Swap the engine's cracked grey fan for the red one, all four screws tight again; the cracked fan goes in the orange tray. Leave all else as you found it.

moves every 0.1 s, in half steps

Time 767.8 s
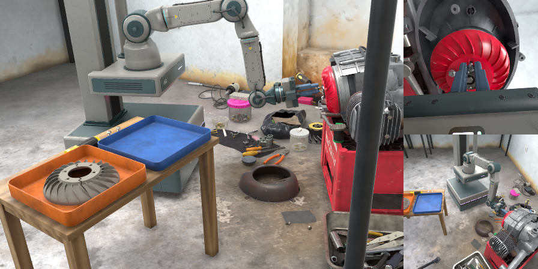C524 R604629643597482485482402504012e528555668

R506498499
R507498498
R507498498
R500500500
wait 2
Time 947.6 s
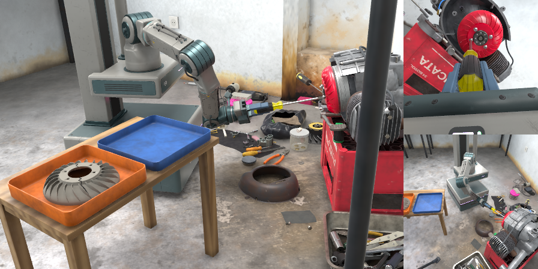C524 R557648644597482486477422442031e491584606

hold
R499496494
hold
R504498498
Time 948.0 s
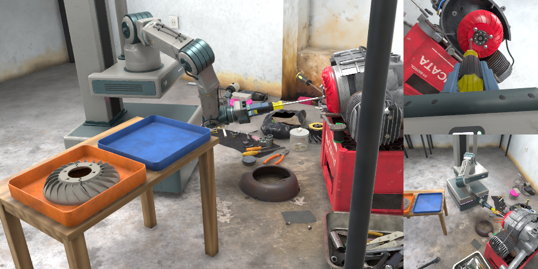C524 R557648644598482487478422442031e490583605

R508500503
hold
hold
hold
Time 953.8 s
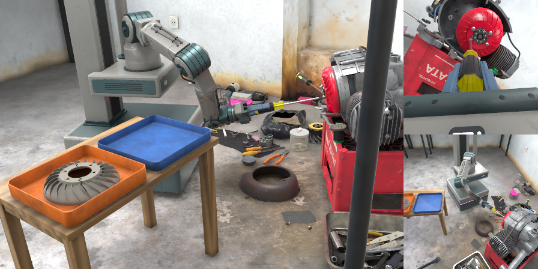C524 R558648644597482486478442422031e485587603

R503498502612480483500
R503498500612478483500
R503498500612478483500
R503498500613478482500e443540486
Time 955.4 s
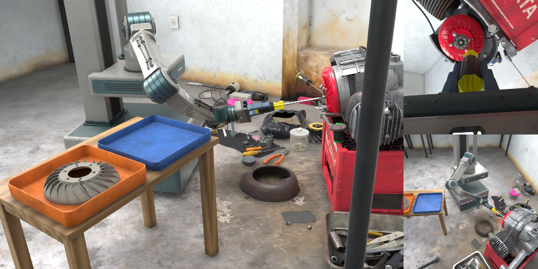C524 R558648644597482486522575562031e460604596

R486500502493504499500
R487502500452510503500
R494502501407518512500
R502500501381524516500
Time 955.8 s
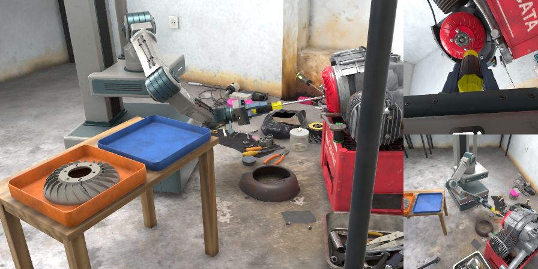C524 R556648645597481486523591535031e462602596

R502500501377526518500
R502502501377524518500
R502502501377524518500
R503500500375524517500e552468515
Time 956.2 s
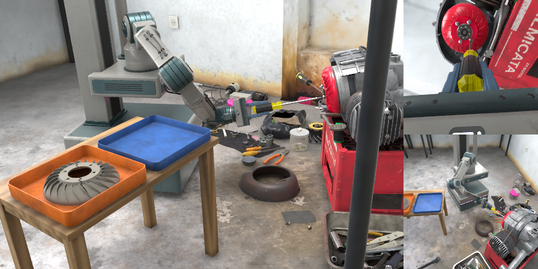C524 R557648645597481486509586451031e474594598

R503500500375524517500
R502500501377526518500
R502500501377526518500
R502500501377524518500
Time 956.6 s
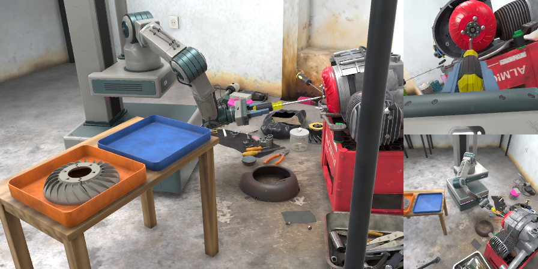C524 R557648645597481486491529405031e486588603

R503500500374524519500e541476522
R500500500375524517500e514492508
R500500500384524516500e500500500
R503498500415516512500e505496504
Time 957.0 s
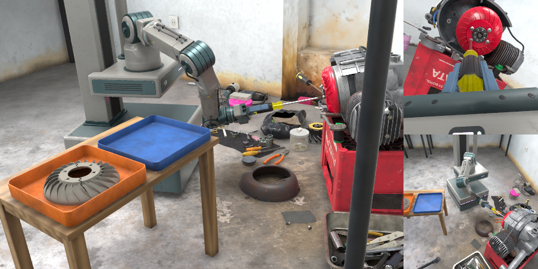C524 R557648645597481486477438425031e491585606

R506500499452510506500
R504498498480504502500
R502496497
R501496496
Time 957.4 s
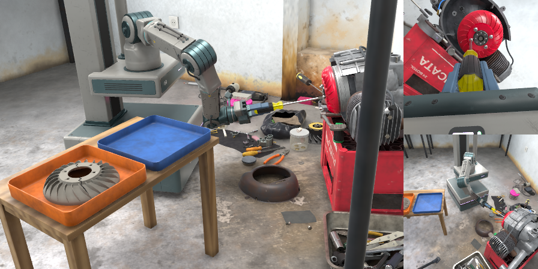C524 R558648645597481486477422442031e492584607

R501496496
R501496496
R502496494
R502496494
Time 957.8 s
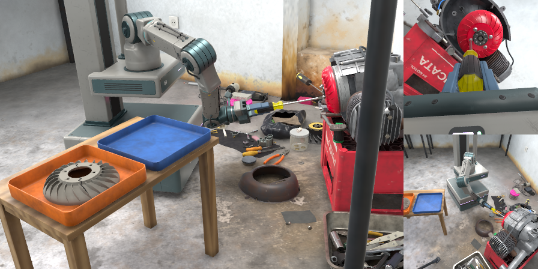C524 R558648644597482486477422442031e492583607

R499496494
R503498500
R506500502
R508500503
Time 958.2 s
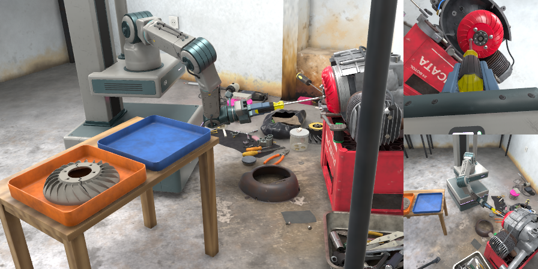C524 R558648644597482487478422442031e492583607

hold
hold
R503498500
hold
R503498500524496496500
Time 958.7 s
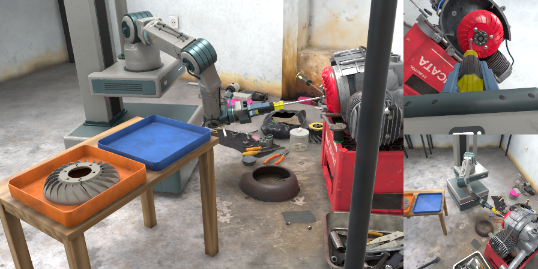C524 R558648644597482486477422441031e492583607

R502500501566488490500
R503500502598482485500e446534468
R503500502611480485500
R503498502612480483500
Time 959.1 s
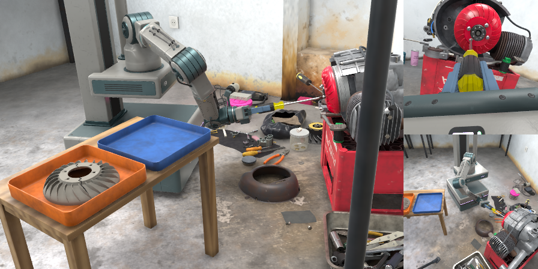C524 R558648644597482486482477404031e484589602

R502496501612478483500
R502496501612478483500
R502496501612478483500
R502496501610480482500e443542489
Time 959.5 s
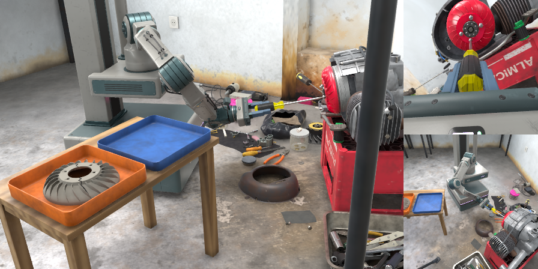C524 R558648645597482486497553415031e473595598

R502496501610480482500
R503496500610478482500
R501496498612478480500
R501496498612480480500e477518500
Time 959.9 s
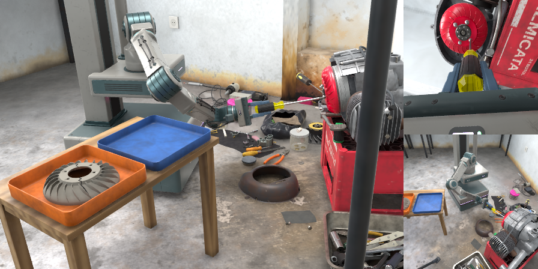C524 R558648645597482486514596477031e462603596

R503496500610480482500e496506502
R501496498610480482500e503500500
R502496497612480480500e497504500
R502496497588484485500e507496501
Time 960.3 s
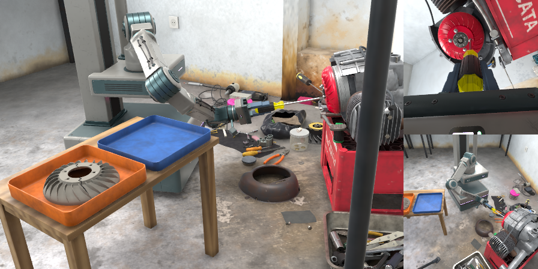C524 R558648645597483486522582552031e461603596

R501496498547492491500
R498498499
R490500500
R486502502474506500500
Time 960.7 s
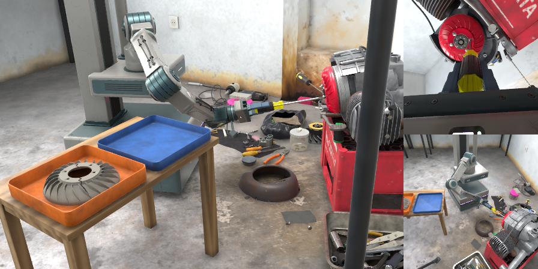C524 R557648645597482486522576562031e461602596

R490502500428516508500
R497502500392522515500
R501500498377524518500
R503500500377524518500
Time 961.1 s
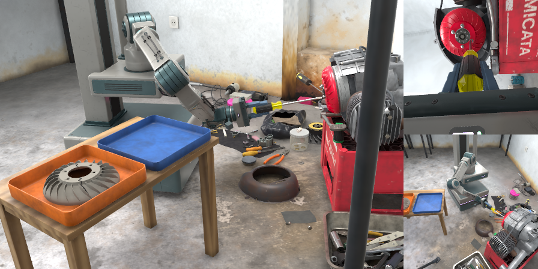C524 R557648644597481485518598492031e469597597

R503500500375524517500
R501500498375524517500e552466515
R501500498376524520500
R501500498377524518500
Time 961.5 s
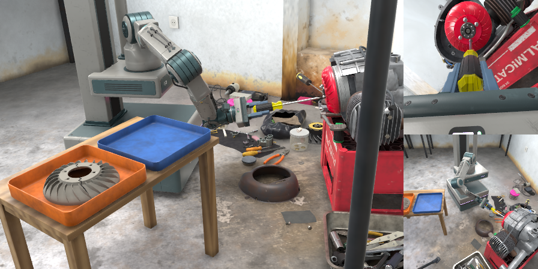C524 R557648644597482486499558418031e480590600

R500500500377524518500
R501500498375524517500e558470533
R503498500375526517500e535482520
R500500500375526517500e512496507
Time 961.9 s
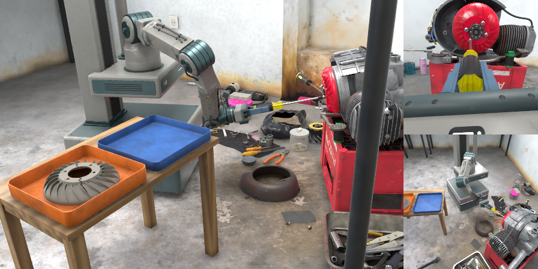C524 R557648644597481486481474405031e491584606

R500500500375524517500e498500499
R501498498397520516500e494502495
R506498499434512510500
R504498501469506504500
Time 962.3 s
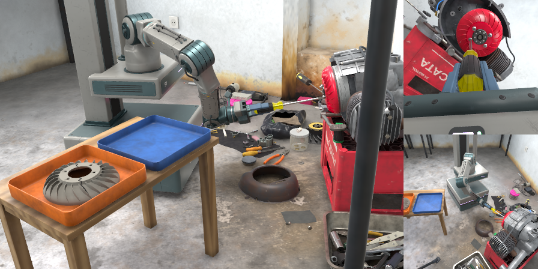C524 R558648644597482486477423440031e490584606

R503498502
R503500502
R504502505
hold
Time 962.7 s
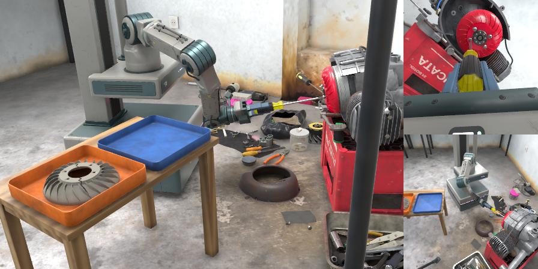C524 R558648644597481485476422442031e491584606

R504502505
R502500504
R501502506
R503500502
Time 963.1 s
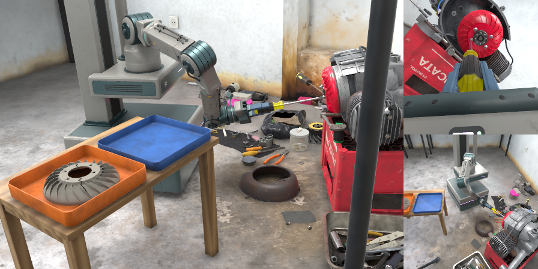C524 R558648645597481485475422442031e492585607

R505498496
R505496494
hold
hold
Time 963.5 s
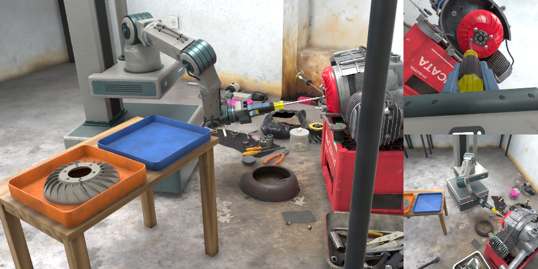C524 R559648644597481486477422442031e492584607

R503498500
hold
R503498500506498499500
R503498500542492495500e472514484
R503500500583484488500
R503500500608480485500
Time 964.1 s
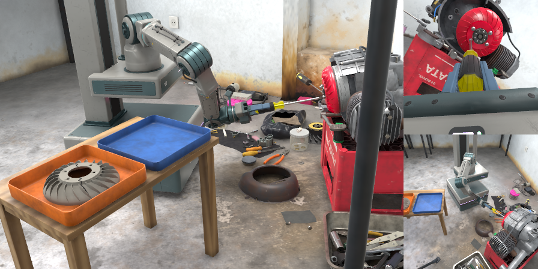C524 R559648644597482486478441422031e487586604

R503500500612478483500
R503498502613478484500
R503498502612478483500
R503498502612478483500e441540485
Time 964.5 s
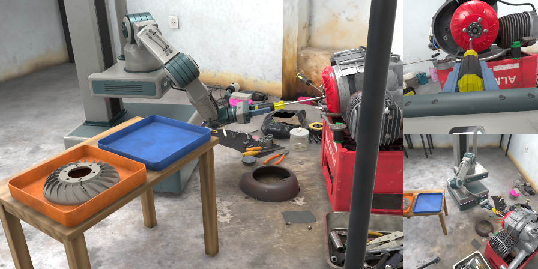C524 R559648645597482486488516402031e476594599

R502498501612478483500
R502496501612478483500
R502496501612478483500
R502496501610478482500
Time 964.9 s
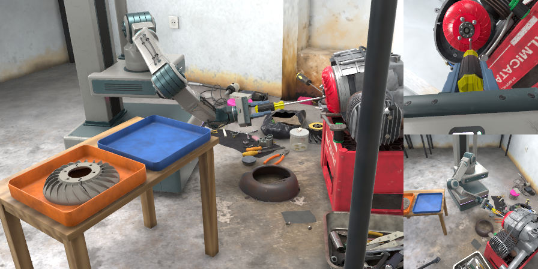C524 R559648645597482486506581442031e465601597

R502494501610478482500e476518499
R503494500610478482500e490508500
R501494498612478483500e501498498
R501496498610478482500e493504499
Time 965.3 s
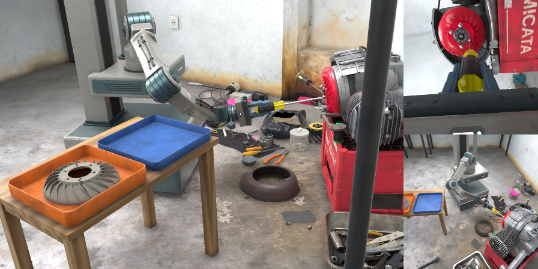C524 R559648645597482486520597516031e461603596

R501496498605480483500e502500501
R501496498568486487500
R501498498528494494500
R494498501
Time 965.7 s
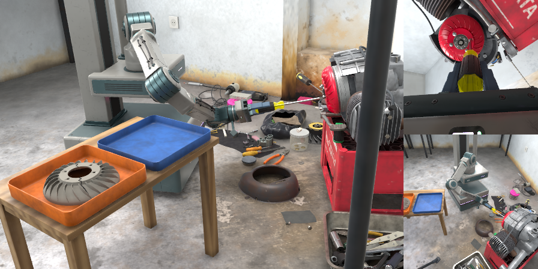C524 R559648645597482486522575562031e461603596

R486500502491502498500
R489502501451510505500
R494502501407518512500
R502502501382524518500
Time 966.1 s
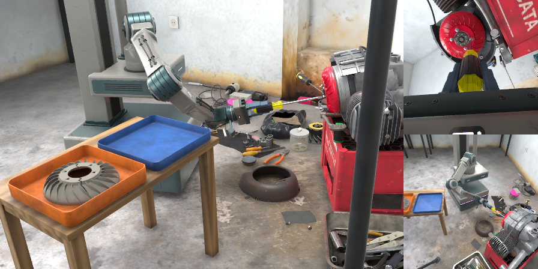C524 R557648645597481486523587544031e464601596

R501502498377524518500
R503502500377524518500e567458514
R503500500375524517500e561462517
R502500501375524517500e552472518
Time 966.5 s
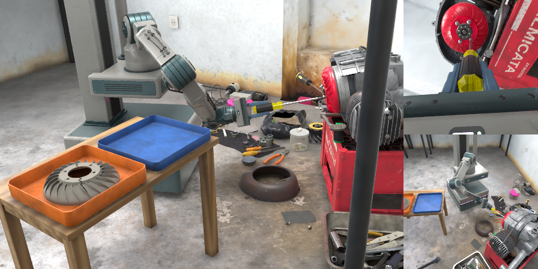C524 R557648645597481486509586450031e476593599

R501500498375524517500
R503502500377524518500
R502500501377524518500
R500502500375524517500e551474529
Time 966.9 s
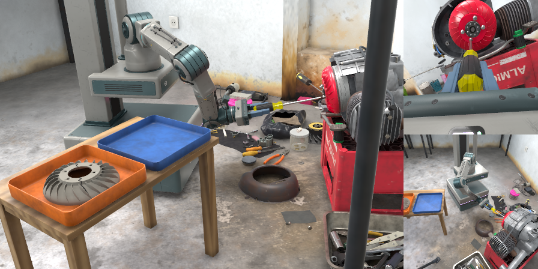C524 R557648645597482486492528404031e487586604

R500500500375524517500e528488516
R500500500377524516500e509498507
R502498501384524516500e500502500
R503496500415518512500e491504495
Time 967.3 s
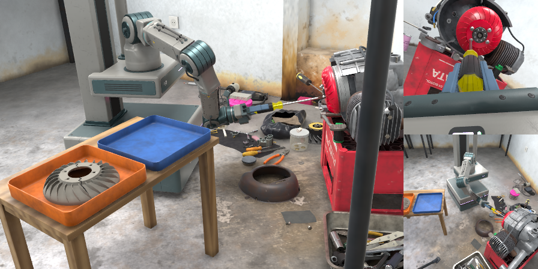C524 R557648645597481486477437425031e491584606

R506500499452510506500
R505496496482502501500
R502498497494500501500
hold
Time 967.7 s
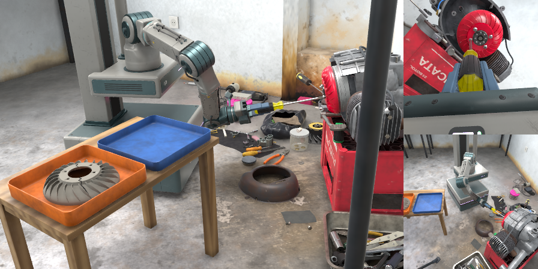C524 R558648644597481486476422442031e491585606

R501496496
hold
R502496494
R502496494
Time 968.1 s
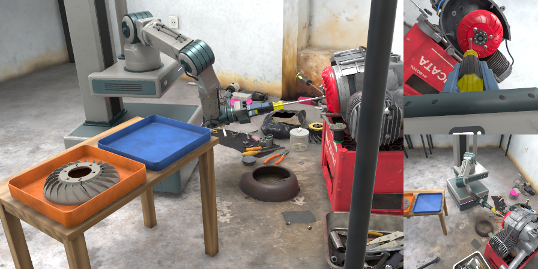C524 R558648644597482486477422442031e490584606

hold
R506498499
R510500503
hold
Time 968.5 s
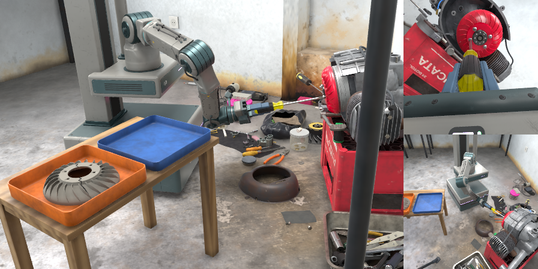C524 R558648644597481486476422442031e490584606

hold
hold
R506498499
R504500501
R503500502
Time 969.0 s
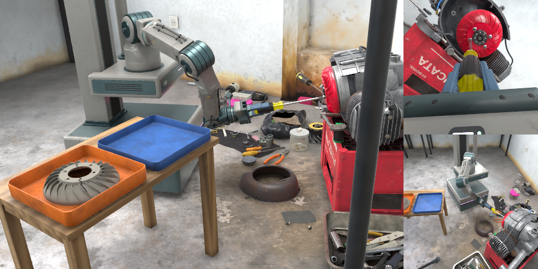C524 R558648644597481485476422442031e490585606

hold
R503500502
R505502504
R504502505
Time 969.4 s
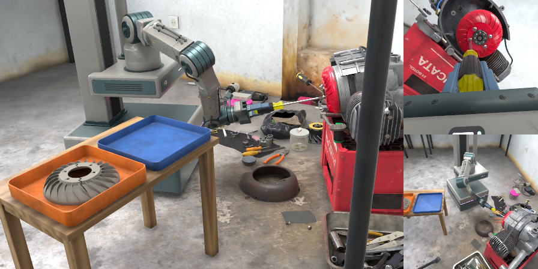C524 R558648644597481485475422442031e491585606

R505502506
hold
R502502504
R501498498
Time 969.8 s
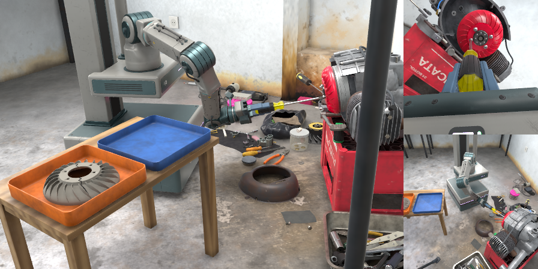C524 R558649645597481485475422442031e491586607

R504496495
R505494494
R502498497
hold
hold
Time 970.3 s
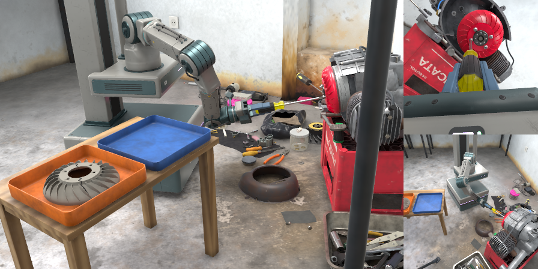C524 R559648644597481486477422442031e491584606

R503498500543492493500e472514484
R503498500585484488500
R503498500611478485500
R503498502612480483500
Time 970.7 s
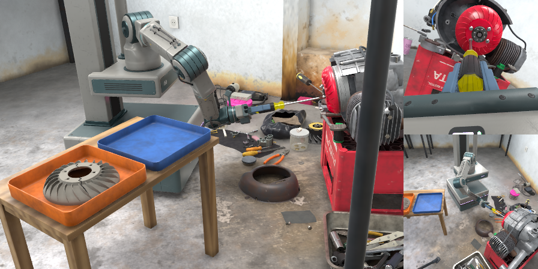C524 R559648644597482486479459411031e483588602

R503500502612480483500e442542477
R503498502612478483500
R502496501612478483500
R503496502612478483500
